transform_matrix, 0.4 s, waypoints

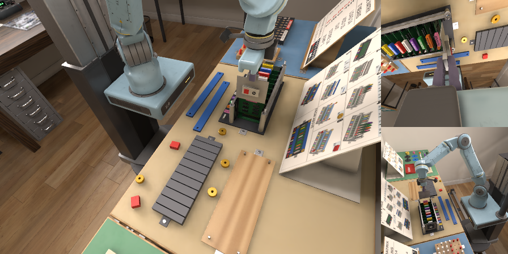R 525 -60 203, 0 1 -100, -1 -100 -1, 7. Base. Camera 629 -546 567, -37 53 -76, 88 46 -11
matrix: 1.000 -0.008 0.005 0.525 -0.008 -1.000 0.006 -0.060 0.005 -0.006 -1.000 0.203; gripper: 0.007
base: 0.000 0.000 0.000

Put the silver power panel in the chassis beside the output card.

matrix: 1.000 -0.016 -0.007 0.526 -0.016 -1.000 0.007 -0.060 -0.007 -0.007 -1.000 0.163; gripper: 0.000
